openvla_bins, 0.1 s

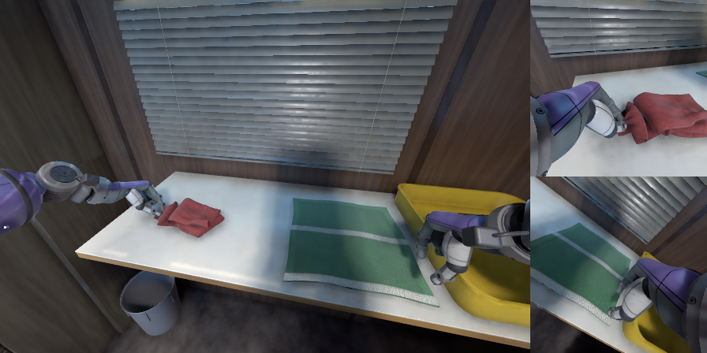R 285 151 338, 0 87 49, 18 -49 85, 20, tips 15 23 125, 15 71 126, 7 44 74, -10 40 66. L -304 100 564, 54 76 36, -17 52 -84, 0, tips 18 -40 123, 18 -55 125, 6 -43 72, -10 -40 64. Base. Head 12 30. Camera 1231, 0 -87 -50

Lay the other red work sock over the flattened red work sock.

128 128 128 128 128 128 52 128 128 128 128 128 128 128 128 128 128 128 128 128 128 128 128 128 128 1 128 130 129 127 127 129 128 128 126 128 128 127 128 128 128 128 128
